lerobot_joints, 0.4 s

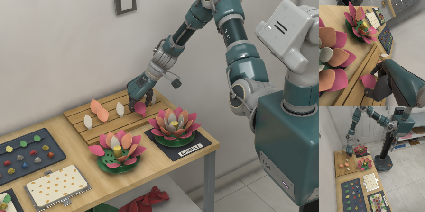R joints 23 126 -88 99 34 18 42, 202 -657 61, -4 -34 -94, 99 14 -9, 27, tips 15 18 124, 15 75 125, 7 45 64, -10 42 57, -22 41 52. Torso joints 663. Base. Camera 659 681 1035, -30 -76 -57, -91 40 -5
{"j1.pos": 22.6, "j2.pos": 125.6, "j3.pos": -87.8, "j4.pos": 98.8, "j5.pos": 33.9, "j6.pos": 18.4, "j7.pos": 41.7, "grip.pos": 28, "thumb_x.pos": 14.8, "thumb_y.pos": 17.9, "thumb_z.pos": 124.0, "index_x.pos": 15.2, "index_y.pos": 74.9, "index_z.pos": 125.2, "middle_x.pos": 6.5, "middle_y.pos": 44.8, "middle_z.pos": 63.9, "ring_x.pos": -10.5, "ring_y.pos": 41.7, "ring_z.pos": 57.3, "little_x.pos": -21.8, "little_y.pos": 41.4, "little_z.pos": 52.1, "t1.pos": 663.3, "forward.pos": 0.0, "left.pos": 0.0, "turn_left.pos": 0.0}

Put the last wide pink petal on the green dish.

{"j1.pos": 18.9, "j2.pos": 129.8, "j3.pos": -85.0, "j4.pos": 100.1, "j5.pos": 33.6, "j6.pos": 21.0, "j7.pos": 44.7, "grip.pos": 12, "thumb_x.pos": 15.0, "thumb_y.pos": 25.3, "thumb_z.pos": 123.1, "index_x.pos": 15.5, "index_y.pos": 68.1, "index_z.pos": 124.3, "middle_x.pos": 6.5, "middle_y.pos": 44.9, "middle_z.pos": 64.0, "ring_x.pos": -10.6, "ring_y.pos": 41.9, "ring_z.pos": 57.1, "little_x.pos": -21.3, "little_y.pos": 41.0, "little_z.pos": 52.5, "t1.pos": 663.3, "forward.pos": 0.0, "left.pos": 0.0, "turn_left.pos": 0.0}
